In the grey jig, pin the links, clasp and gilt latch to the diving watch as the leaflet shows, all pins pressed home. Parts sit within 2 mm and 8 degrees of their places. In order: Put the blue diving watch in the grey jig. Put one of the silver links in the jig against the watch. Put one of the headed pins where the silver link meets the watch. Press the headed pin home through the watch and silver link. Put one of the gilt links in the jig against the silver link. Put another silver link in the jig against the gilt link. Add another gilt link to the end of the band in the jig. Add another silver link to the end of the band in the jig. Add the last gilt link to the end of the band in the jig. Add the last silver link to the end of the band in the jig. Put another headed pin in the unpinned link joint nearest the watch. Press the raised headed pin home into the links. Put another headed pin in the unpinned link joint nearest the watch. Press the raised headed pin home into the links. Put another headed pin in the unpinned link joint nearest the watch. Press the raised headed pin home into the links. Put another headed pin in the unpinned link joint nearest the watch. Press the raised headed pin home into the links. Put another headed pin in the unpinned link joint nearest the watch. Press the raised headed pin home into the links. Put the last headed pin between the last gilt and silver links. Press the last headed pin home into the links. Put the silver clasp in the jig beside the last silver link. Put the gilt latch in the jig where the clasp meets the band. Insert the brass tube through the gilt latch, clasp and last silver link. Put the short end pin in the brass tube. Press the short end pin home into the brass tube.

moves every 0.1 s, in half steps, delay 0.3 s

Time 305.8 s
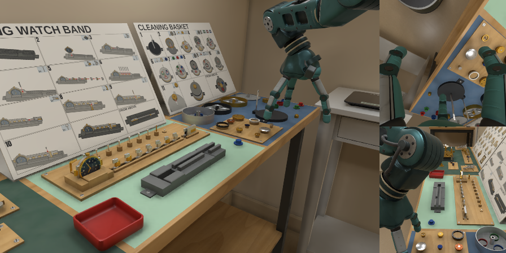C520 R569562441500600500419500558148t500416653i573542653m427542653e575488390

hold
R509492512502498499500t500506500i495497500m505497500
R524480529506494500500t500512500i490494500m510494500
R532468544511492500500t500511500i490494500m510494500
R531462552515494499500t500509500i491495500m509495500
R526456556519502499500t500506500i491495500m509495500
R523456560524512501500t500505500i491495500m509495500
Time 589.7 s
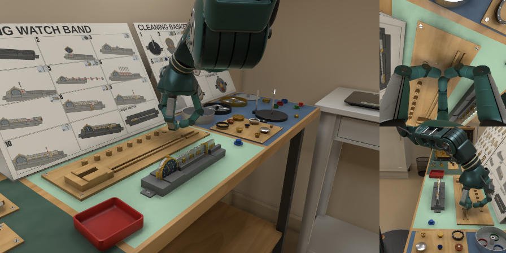C520 R493571426500600500569500427008t500488636i511506636m489506637e510509347

R505500509500472500500
R504502511500468500500
R504504511500466500500
R505506509499466502500
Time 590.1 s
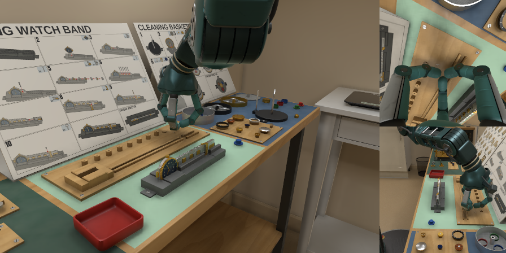C520 R493572427500600500575500434008t500488636i511506636m489506637e510507349

R504508506499470502500
R501510503500476500500
R500510500500486500500
R500512500
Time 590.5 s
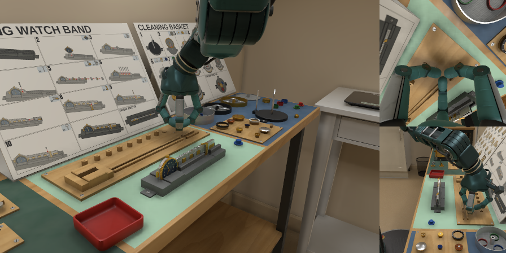C520 R494573429500600500589500455008t500488636i511506636m489506637e512502356

R500510500
R500508500
R500506500
R500504500
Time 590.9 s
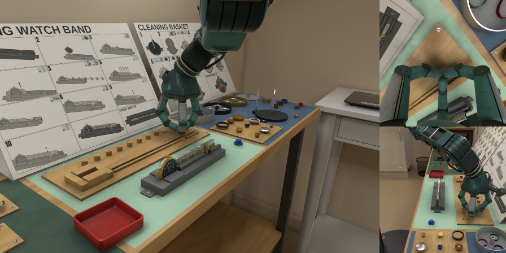C520 R494575429500600500593500463008t500488636i511506636m489506637e512498360

hold
hold
R499502497
R498500495
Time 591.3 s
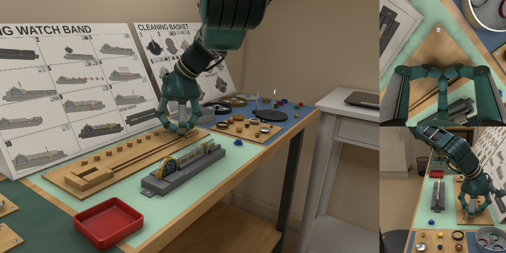C520 R494576429500600500593500463008t500488636i511506636m489506637e512497360

R497500492t500499501
R497502492
R496500494
R494502493
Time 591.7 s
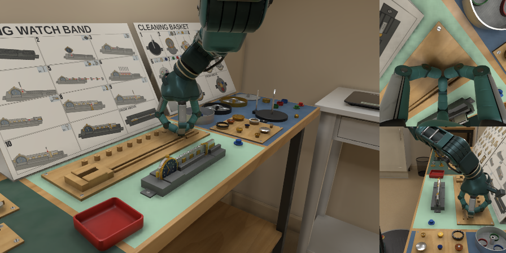C520 R494576428500600500593500463008t500488636i511506636m489506637e512499359

R493502495t500499502
R495502498
R495502498
R495502498
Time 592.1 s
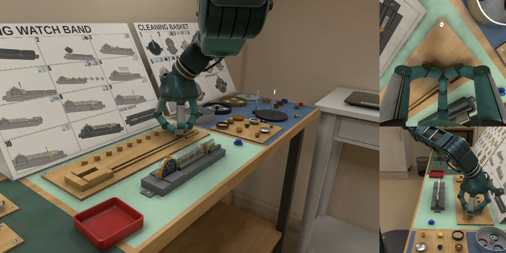C520 R493576427500600500593500463008t500488636i511506636m489506637e512500358

R494504499t500498502
R493504501
Rt500497502
R497502501t500496503
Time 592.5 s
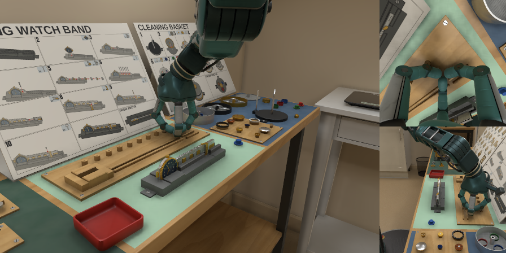C520 R492576427500600500593500463008t500489636i511506636m489506637e511501357

R497498501
R498494499500498500500t500496503
R498490499500494500500t500496503
R498486499500492500500t500499501
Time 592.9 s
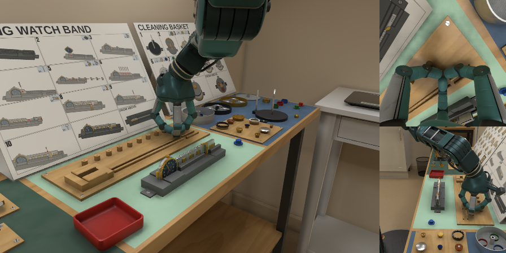C520 R491576427500600500593500463007t500489636i511506636m489506637e511501357

R496484498500490500500t500502499
R495488496500488500500t500502498
Rt500502498
hold
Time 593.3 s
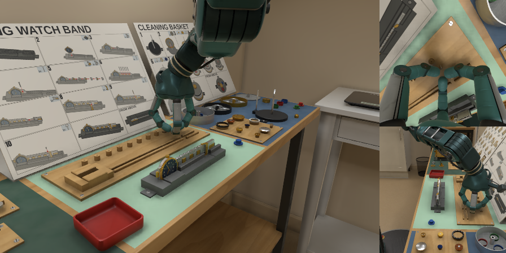C520 R490573426500600500595500468010t500486638i511506636m489506637e511501356

hold
R499502502500496500500
R498504504500492500500
R499506502500490500500
R499508502500490500500
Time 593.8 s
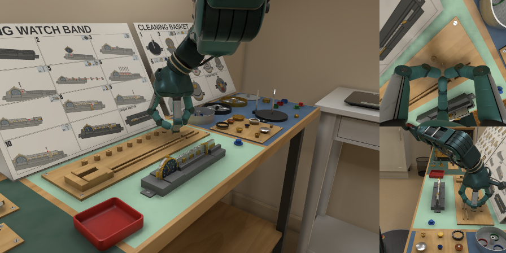C520 R490573426500600500596500472008t500487637i511506636m489506637e511501357

R500508500500490500500
R500508500500492500500
R500510500
R499506502
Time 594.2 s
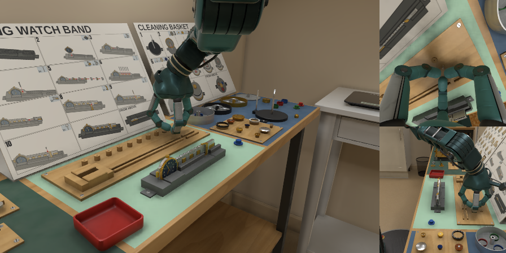C520 R490574427500600500598500479008t500487637i511506636m489506637e510498360

R500504500
hold
hold
hold
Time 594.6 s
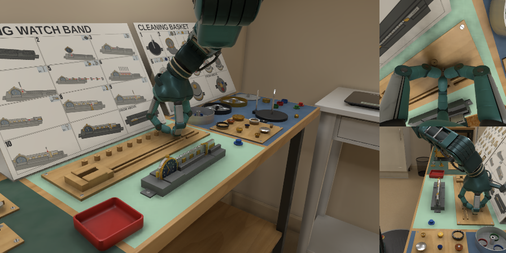C520 R490576427500600500598500481008t500487637i511506636m489506637e510496362

R500500500
R502502501
R502502501
R500504500
R500506500
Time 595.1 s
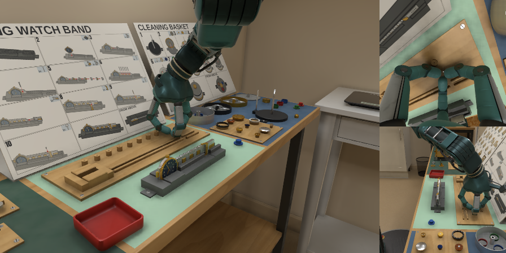C520 R490576427500600500598500481008t500487637i511506636m489506637e510496362

R500506500
R500506500
hold
Rt500503500i498499500m502499500
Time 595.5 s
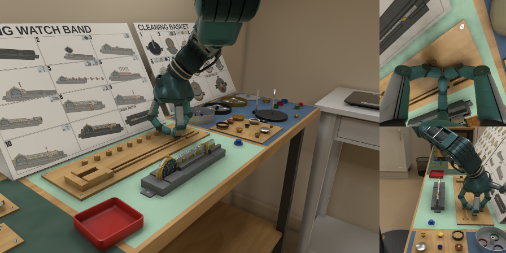C520 R490577427500600500598500481008t500487637i511506636m489506636e510495362

Rt500505500i496498500m504498500
Rt500505500
Rt500505500i496498500m504498500
Rt500504500i496498500m504498500
Rm504497500
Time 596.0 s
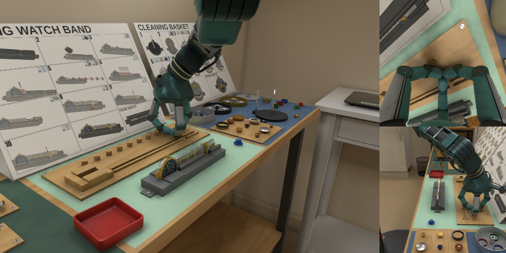C520 R490577427500600499598500481003t500491637i508505636m490506636e510494363

Rt500500499m505497500
Rt500502497i497498497m503498497
Rt500504496i495497495m505497495
Ri495497496
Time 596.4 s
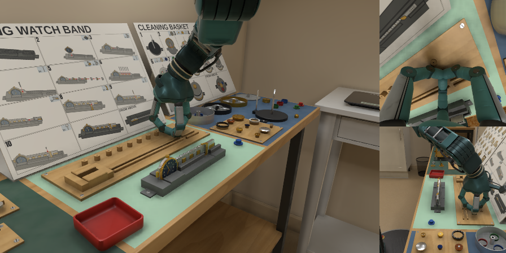C520 R490576427500600499598500481000t500494638i506504637m492505638e510494363

hold
Rm505497497
hold
hold
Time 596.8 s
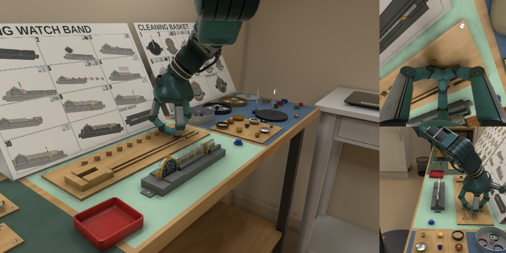C520 R490577427500600499598500481000t500494637i506503636m492505636e510494363

hold
hold
R499504502
R499502502
R499498502
R500494500i495497496m504498498
Rm505497497
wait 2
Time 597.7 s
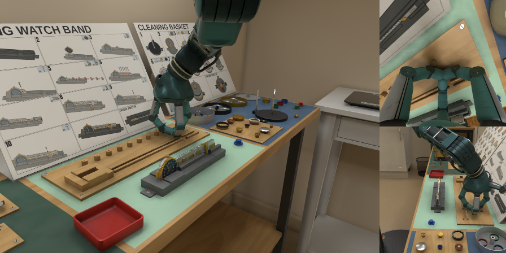C520 R490576427500600499598500481000t500494637i506503637m492505637e510495362

hold
R500504500
hold
R500502500
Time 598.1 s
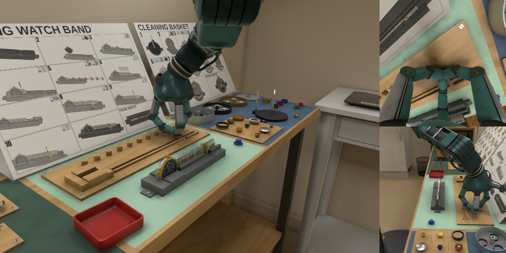C520 R490576427500600500598500481000t500494637i506503637m492505637e511496361

Rt500503498i496498497m504498497
Rt500501499i499499499m501499499
Rt500499500i501500500m499500500
Rt500498500i501501500m499501500
Rt500497500i502501500m498501500
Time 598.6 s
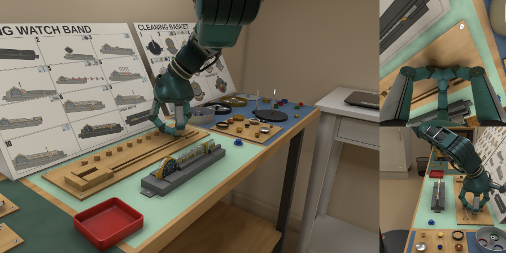C520 R490576427500600500598500481000t500494637i506503637m492505637e511496362

Rt500495500i504502500m496502500
Rt500494500i505503500m496502500
Ri505503500m498501500
Ri504503500
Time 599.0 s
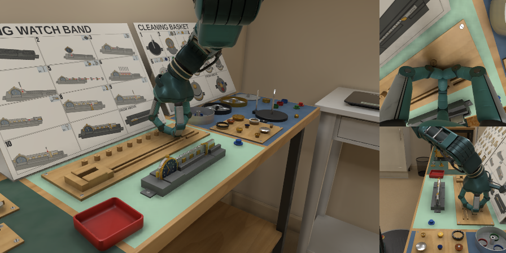C520 R490576427500600500598500481001t500492637i507504637m490505637e511496362

hold
Ri502501500
hold
Rm501500500
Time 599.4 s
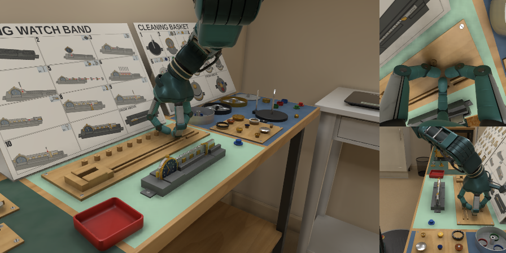C520 R490576427500600500598500481012t500486637i512507636m488507637e511496362

Ri499500500
hold
Ri498499500
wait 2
Ri499499500
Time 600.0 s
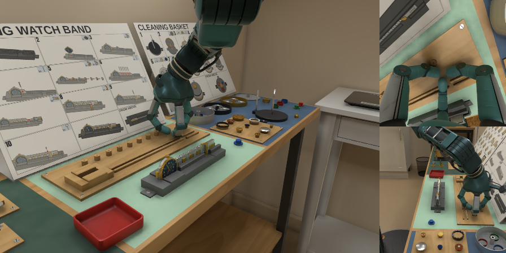C520 R490576427500600500598500481012t500486637i514508636m488507636e511496362

hold
R497492501
R500480500t500498500i501501500m498501500
R502470496500504500500t500492500i507504500m493504500
R505466489500512500500t500489500i512507500m490506500
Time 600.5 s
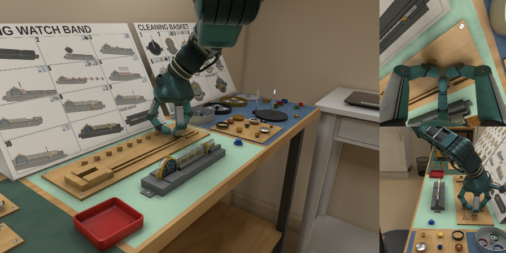C520 R490576427500600500598500481011t500486637i512507636m488507636e511496362

R508466482500518500500
R511470474500520500500i505503500
R515476472500518500500i501500500
R514482473500516500500
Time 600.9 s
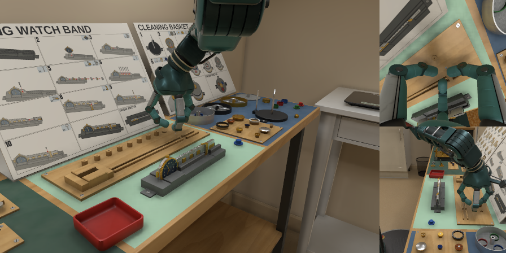C520 R490571426500600500597500477024t500479637i517510636m483510636e511501357

R507490484
R502498495498504499500
hold
R499500502
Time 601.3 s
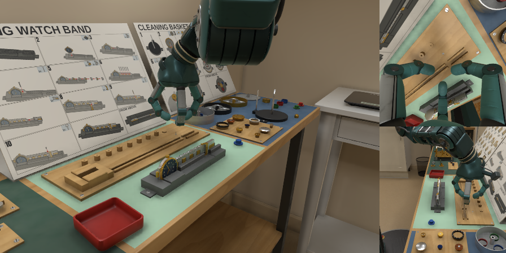C520 R493565420499600501593501464034t500474637i522513636m478513637e512509347

hold
hold
R498500505500502500500t500506500i496498500m504497500
R496502514500506500500t500512500i491495500m509495500
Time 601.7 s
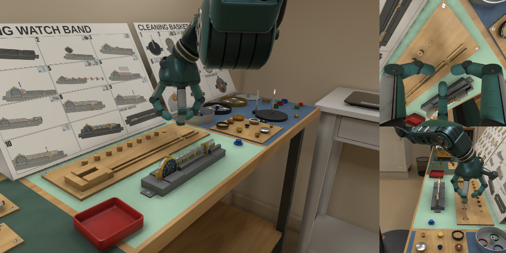C520 R493565420500600500593500463034t500474637i522513636m478513637e512509347

R496504518500510500500t500512500i490494500m510494500
R496506518500512500500t500500499i498499499m502499499
R495510517502514501500t500500499i498499499m502499499
R496512514503514499500t500502500i497498500m503498500
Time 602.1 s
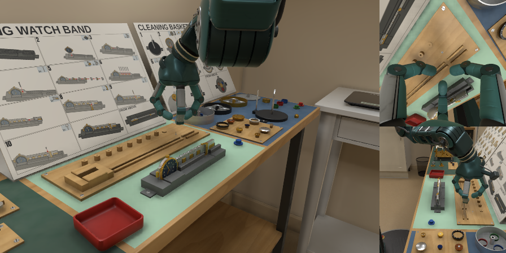C520 R493565421500600500592500461025t500480637i519511637m482511637e512508349

R498514510501514498500t500501499i498499499m503499499
R496516509500514500500t500500499i498499499m502499499
R497518507500514500500t500499500i500500501m501500500
R498518504500512500500t500502500i499499500m501499500
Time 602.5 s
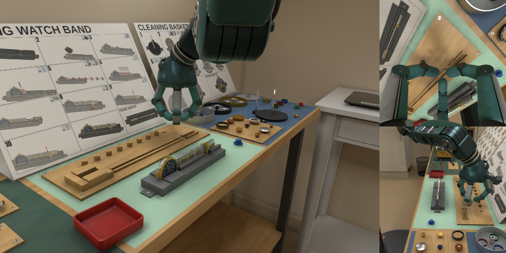C520 R492567425500600500587500451012t500486636i513507636m487507636e511506351

R499518502500510500500t500502500
R500518500502508501500t500501501i499499501m500500501
R499514502502506501500t500501500i499499500m501499500
R500512500
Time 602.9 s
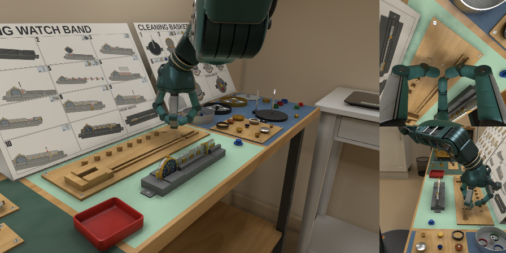C520 R492571426500600500582500443010t500486636i512507636m489506636e510506351

R500508500t500501500i499500500m500500501
R500508500m499500500
hold
hold
